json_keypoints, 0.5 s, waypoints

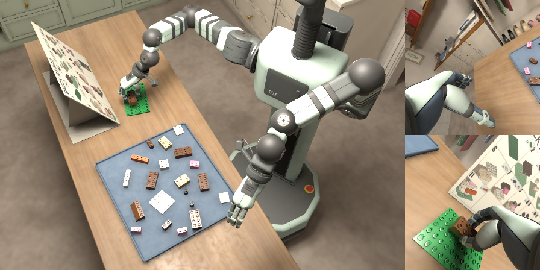R 301 -556 47, -1 1 -100, 74 -67 -1, 26, tips 12 20 104, 19 58 105, 5 59 105, -8 36 47. L 570 91 272, 0 0 -100, -100 0 0, 81, tips 13 10 103, 18 -89 104, 3 -89 105, -11 -90 102. Base. Camera 1022 268 1280, -48 -32 -82, -56 83 0
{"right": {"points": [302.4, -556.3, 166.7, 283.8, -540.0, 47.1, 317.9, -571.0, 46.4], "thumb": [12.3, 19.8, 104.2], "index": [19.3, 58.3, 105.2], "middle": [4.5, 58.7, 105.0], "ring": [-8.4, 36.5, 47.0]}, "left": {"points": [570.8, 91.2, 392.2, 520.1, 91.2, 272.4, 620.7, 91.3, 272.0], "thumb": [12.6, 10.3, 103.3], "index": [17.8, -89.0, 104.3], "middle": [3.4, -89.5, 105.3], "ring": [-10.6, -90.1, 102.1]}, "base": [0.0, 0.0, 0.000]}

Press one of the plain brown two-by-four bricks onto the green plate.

{"right": {"points": [303.7, -558.9, 154.6, 290.9, -548.1, 34.7, 314.1, -569.5, 34.5], "thumb": [14.8, 42.5, 96.3], "index": [18.8, 45.6, 101.9], "middle": [5.1, 49.1, 101.0], "ring": [-8.4, 36.1, 47.0]}, "left": {"points": [570.8, 91.4, 392.1, 520.2, 91.2, 272.2, 620.8, 91.3, 272.0]}}
